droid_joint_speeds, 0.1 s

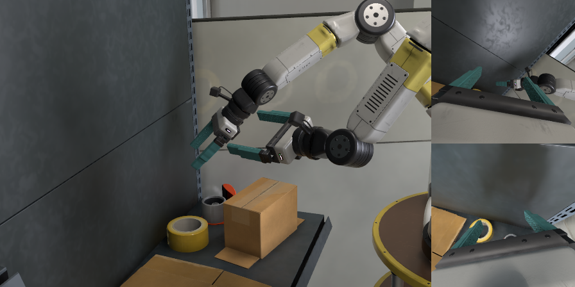R joints 9 37 32 96 109 -22 41, 783 8 219, 66 21 -72, 42 -90 12, 110. L joints 24 -3 -5 145 120 60 46, 555 208 373, 93 -36 -7, -31 -87 40, 110. Camera 141 1393 813, 36 -86 -35, -93 -37 -5

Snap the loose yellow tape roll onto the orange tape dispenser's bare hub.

[-0.03, 0.52, 0.35, -0.37, 0.01, -0.60, 0.00, 0.00, 0.00, 0.00, 0.00, 0.00, 0.00, 0.00, 0.00, 0.00]
